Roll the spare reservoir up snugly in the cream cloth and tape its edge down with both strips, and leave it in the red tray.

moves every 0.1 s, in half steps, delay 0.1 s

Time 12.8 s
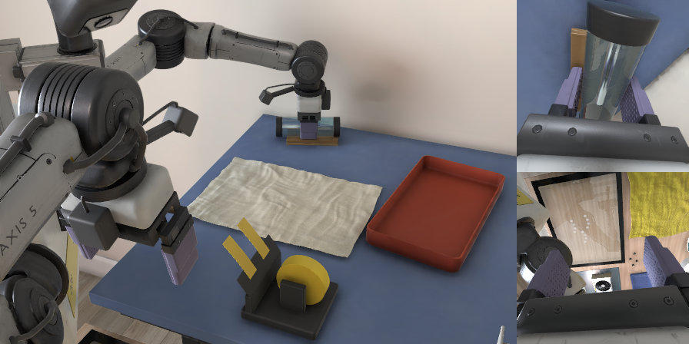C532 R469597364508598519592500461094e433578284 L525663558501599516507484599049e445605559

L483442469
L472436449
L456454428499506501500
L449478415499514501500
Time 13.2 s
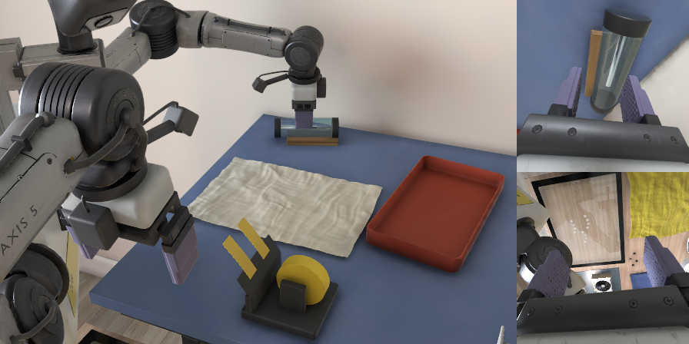C532 R469597364508598519592500461094e433578284 L521652550501599516507484598050e442600559

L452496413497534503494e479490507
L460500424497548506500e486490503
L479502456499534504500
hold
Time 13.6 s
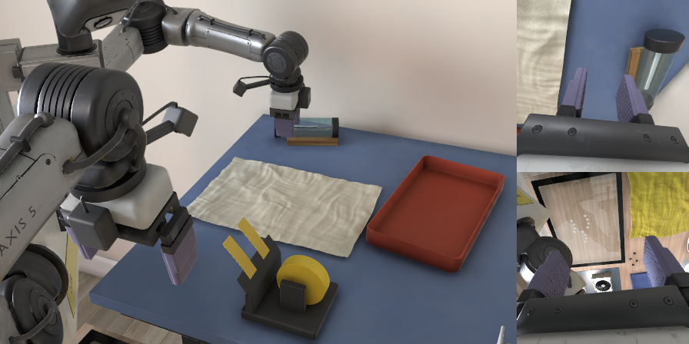C532 R469597364508598519592500461094e433578284 L512651533503599514533485593041e437597561

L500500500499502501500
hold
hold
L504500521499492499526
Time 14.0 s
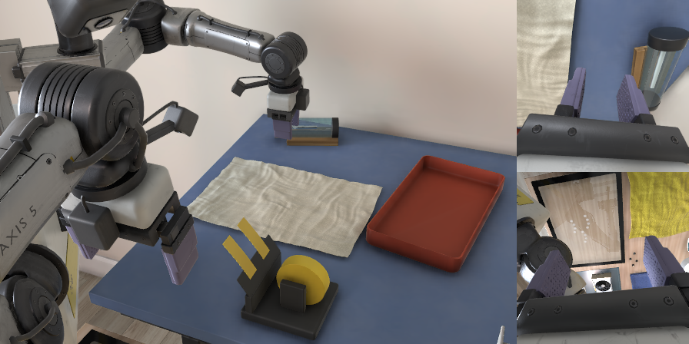C532 R469597364508598519592500461094e433578284 L512651533503599514533486593041e437597561

L507498547499484499500
L514496579496474499500
L517496596496468499500
L516498589496470499500e496508504
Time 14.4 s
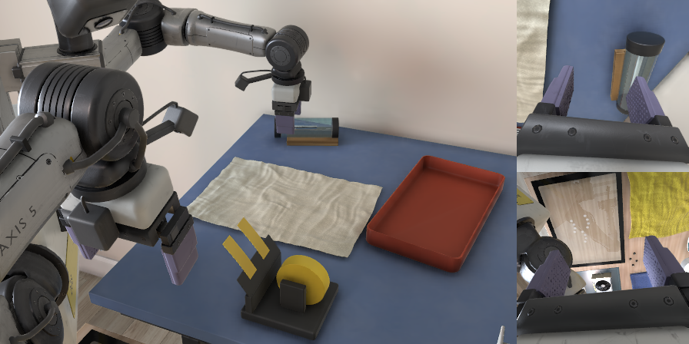C532 R469597364508598519592500461094e433578284 L514650547501599512517488598067e435600562

L510498564497480500500e499502501
L504498533499490499500
L503500511
hold
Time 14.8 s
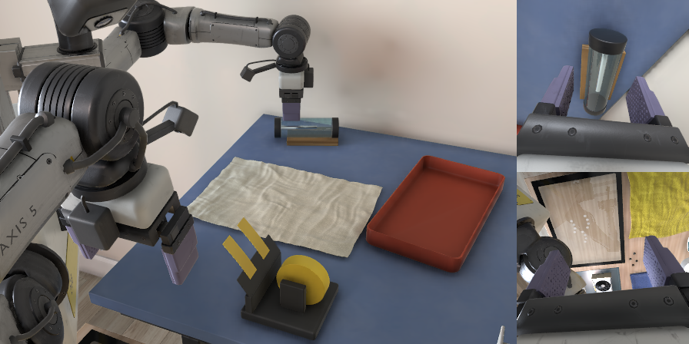C532 R469597364508598519592500461094e433578284 L516650556501599510508490599067e434600563

hold
L514514500
L528532500
L537548500500498500500
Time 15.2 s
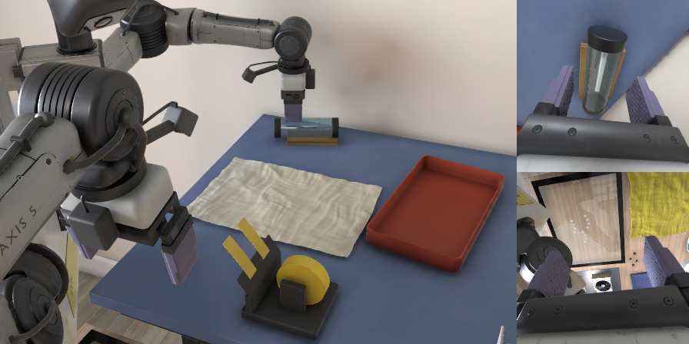C532 R469597364508598519592500461094e433578284 L518653556501599510508490599067e437601562

L538556501
L528554503
L516544504e518514493
L503526503
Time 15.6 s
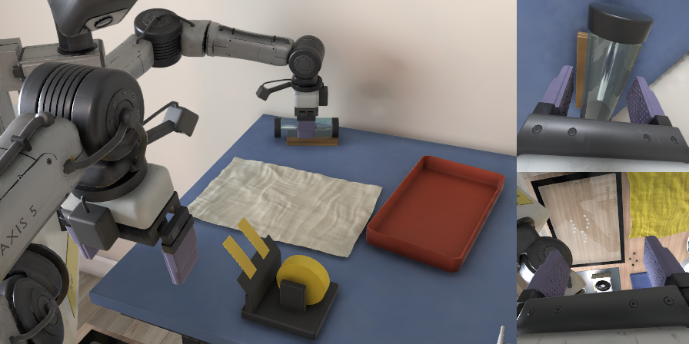C532 R469597364508598519592500461094e433578284 L524663557501599510507490599067e443605560

hold
L499500501
L501498501500500500474
hold
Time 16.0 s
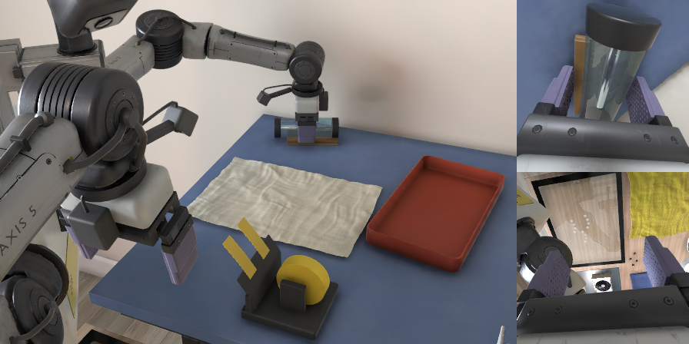C532 R469597364508598519592500461094e433578284 L524665557501599510507490599067e444606560

L500500500
hold
hold
hold
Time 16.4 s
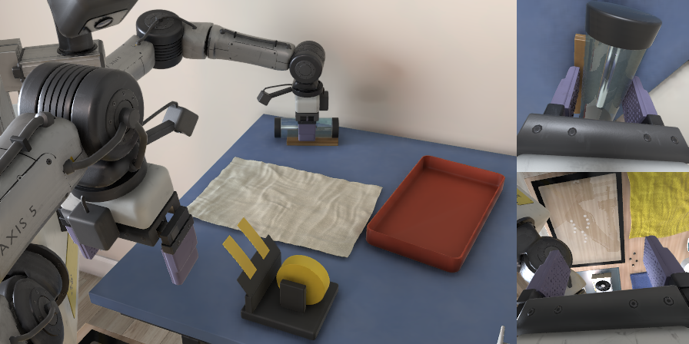C532 R469597364508598519592500461094e433578284 L524665557501599510507490599050e444606559

hold
hold
hold
L500500500500500500490
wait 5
L499482496
L494462489
L483442469
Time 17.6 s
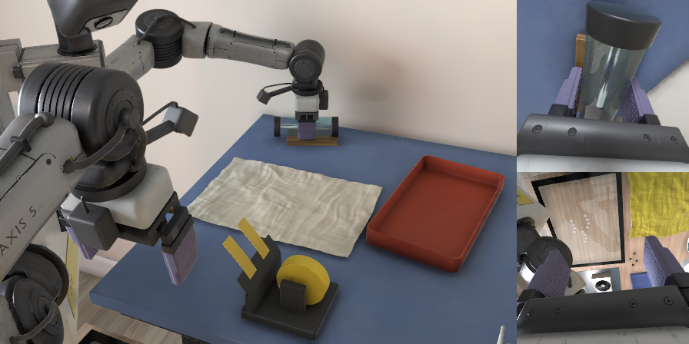C532 R469597364508598519592500461094e433578284 L524663556501599510507490599049e443606560

L472436449
L459450428500506500500e472468506
L450474414499516501500e475476506
L452492413499534504500e480488506
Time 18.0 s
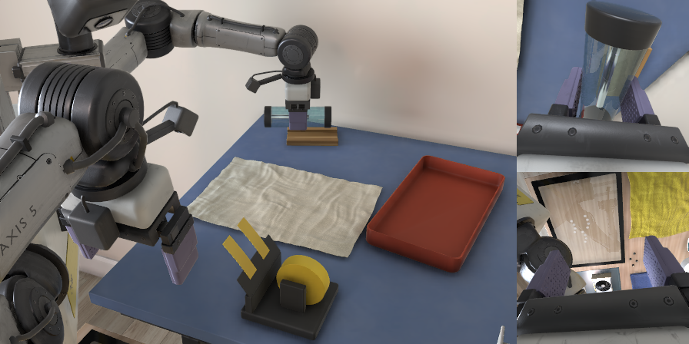C532 R469597364508598519592500461094e433578284 L517652545502599511510489599049e439600561

L460498418499554504500e487496504
L467502425497572506500e494500503
L471506429496584504500e499502501
L474508435496588504500e503504500
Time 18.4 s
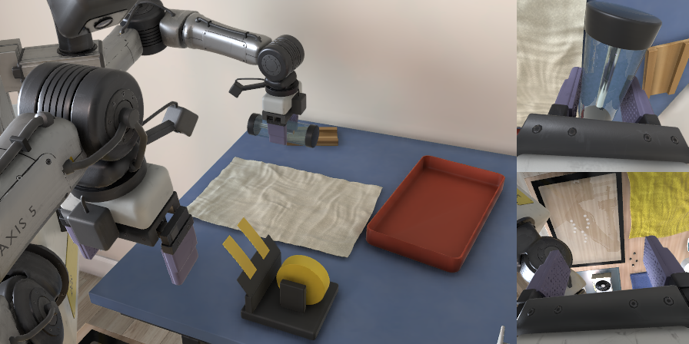C532 R469597364508598519592500461094e433578284 L508652526503600508556492582049e436599562

L474508435497588506500e507506499
L474508435497588506500e510502496
L476506436497588506500e510500496
L476506436496588504500e516502493
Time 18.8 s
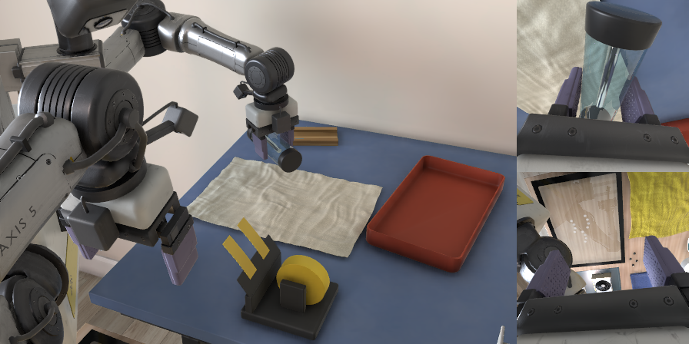C532 R469597364508598519592500461094e433578284 L503654513503600504594496533049e437599561

L474508435496588504500e520504491
L474516438497584506500e524506490
L477526444497578506500e525510489
L484532459497556503500
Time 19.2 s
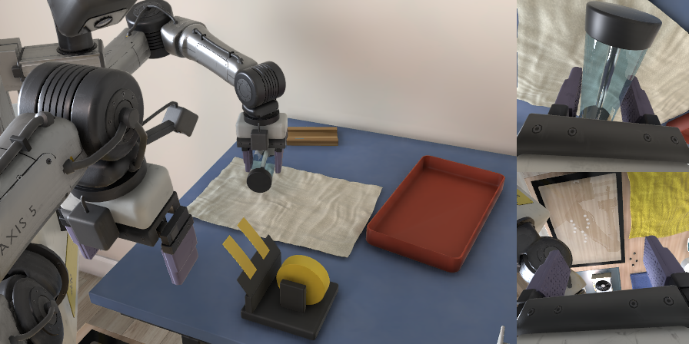C532 R469597364508598519592500461094e433578284 L498657502501600501598499480049e441600560

L490536476499534501500
L496536490500516500500
L497534497
L500520500
